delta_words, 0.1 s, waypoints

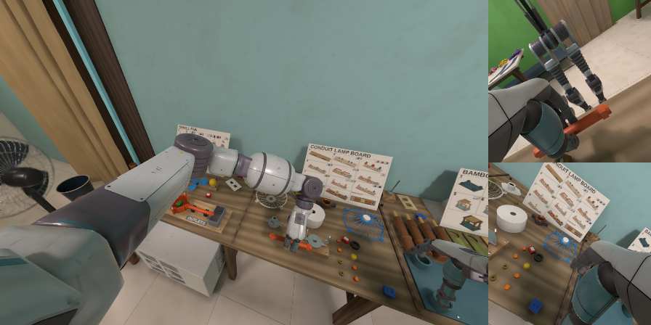R 557 561 193, -2 100 -7, 34 7 94, 119, tips 21 -14 152, 30 130 154, 6 130 154. L 194 673 352, 1 100 1, 31 -1 95, 15, tips 22 -39 153, 34 -74 155, 9 -74 155. Base. Camera 1552, 0 60 80, 100 0 0

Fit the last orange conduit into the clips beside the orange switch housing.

R down 1 near 1 tipaway 0t500500500i500500500m500500500 L up 51 near 1 ccw 1 close 14t502485496i499507498m499508497 B500500500
